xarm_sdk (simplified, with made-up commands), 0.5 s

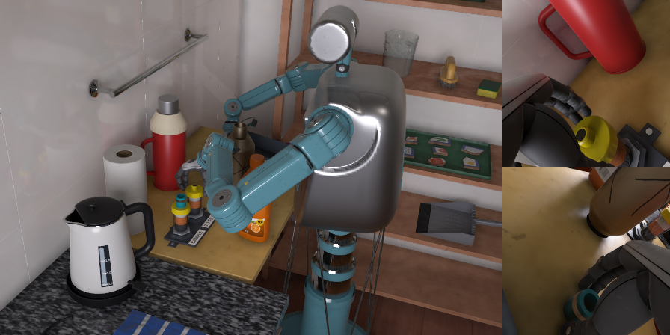R 426 -248 823, 0 0 -100, -19 98 0, 44, tips 15 17 125, 21 76 125, 4 76 126. L 460 78 913, -2 -5 -100, -95 31 0, 63, tips 15 -8 124, 21 -86 126, 4 -86 125. Base. Camera -45 1546 1849, 19 -86 -48, -97 -25 5
right.set_servo_cartesian([425.7, -248.2, 822.5, -180.0, -0.1, -168.8])
right.set_gripper_position(390)
right.move_thumb(15.0, 17.1, 124.6)
right.move_index(20.9, 76.0, 125.4)
right.move_middle(4.3, 76.2, 125.6)
left.set_servo_cartesian([460.1, 78.0, 912.8, 180.0, -3.0, -108.0])
left.set_gripper_position(562)
left.move_thumb(15.2, -7.5, 124.4)
left.move_index(21.0, -86.1, 125.6)
left.move_middle(3.7, -85.7, 125.3)
base.move(0.0, 0.0, 0.0)

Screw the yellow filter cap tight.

right.set_servo_cartesian([425.7, -248.2, 822.5, -180.0, -0.1, -169.0])
right.set_gripper_position(388)
right.move_thumb(15.0, 17.5, 124.6)
right.move_index(20.9, 75.9, 125.4)
right.move_middle(4.3, 75.7, 125.1)
left.set_servo_cartesian([460.1, 77.9, 912.2, 180.0, -2.9, -108.0])
left.set_gripper_position(449)
left.move_thumb(15.3, -14.9, 124.4)
left.move_index(21.0, -80.4, 125.6)
left.move_middle(3.7, -78.3, 125.4)
base.move(-0.1, 0.0, 0.0)
